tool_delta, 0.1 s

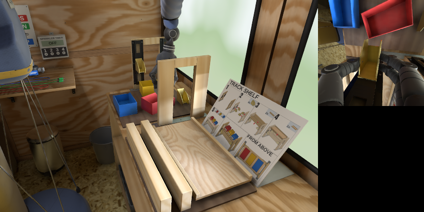R 18 453 1059, -17 97 -16, 92 22 33, 42, tips 0 -34 176, 15 31 178, -15 31 178. Base. Camera 661, 0 48 88, 100 0 0

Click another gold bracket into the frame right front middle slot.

R500500499501500500499t500498500i500501500m500501500 B500500500
